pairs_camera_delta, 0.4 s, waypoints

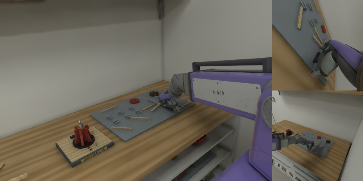R 174 92 988, 37 72 59, -68 -23 70, 19, tips 16 20 106, 17 76 105, 6 33 74, -8 29 68, -17 31 59. Base. Camera 498, -7 -93 -37

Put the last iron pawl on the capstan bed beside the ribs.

position x=-12 y=+0 z=-6 rotation rx=-0.2 ry=-2.1 rz=-0.9 grip=-15 thumb thumb_x=+0 thumb_y=+4 thumb_z=-1 index index_x=+0 index_y=-3 index_z=-1 middle middle_x=+0 middle_y=+0 middle_z=-1 ring ring_x=+0 ring_y=+0 ring_z=-2 little little_x=+1 little_y=+0 little_z=+1 | base forward=+0 left=+0 turn_left=+0.0
